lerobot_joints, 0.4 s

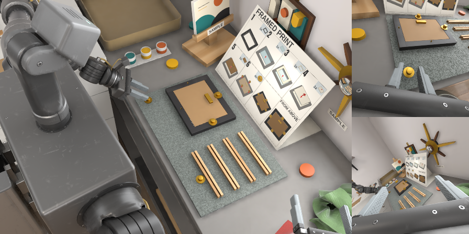R joints -23 75 23 119 -23 29 -92, 470 -363 340, 55 82 -14, 77 -57 -27, 110. L joints 36 79 -97 124 20 -20 -123, 406 351 50, 69 -39 -61, -49 -87 0, 32. Torso joints 753. Base. Camera 4 -521 1165, 32 51 -80, 85 -52 0
{"right_j1.pos": -22.6, "right_j2.pos": 75.3, "right_j3.pos": 23.5, "right_j4.pos": 119.2, "right_j5.pos": -23.2, "right_j6.pos": 28.8, "right_j7.pos": -92.2, "right_grip.pos": 100, "left_j1.pos": 36.1, "left_j2.pos": 79.0, "left_j3.pos": -96.9, "left_j4.pos": 124.2, "left_j5.pos": 19.6, "left_j6.pos": -20.3, "left_j7.pos": -122.6, "left_grip.pos": 29, "t1.pos": 753.3, "forward.pos": 0.0, "left.pos": 0.0, "turn_left.pos": 0.0}

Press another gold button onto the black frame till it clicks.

{"right_j1.pos": -22.6, "right_j2.pos": 75.3, "right_j3.pos": 23.5, "right_j4.pos": 119.2, "right_j5.pos": -23.2, "right_j6.pos": 28.8, "right_j7.pos": -92.2, "right_grip.pos": 100, "left_j1.pos": 34.9, "left_j2.pos": 75.8, "left_j3.pos": -97.0, "left_j4.pos": 120.7, "left_j5.pos": 20.6, "left_j6.pos": -19.7, "left_j7.pos": -122.6, "left_grip.pos": 29, "t1.pos": 753.3, "forward.pos": 0.1, "left.pos": 0.0, "turn_left.pos": 0.0}
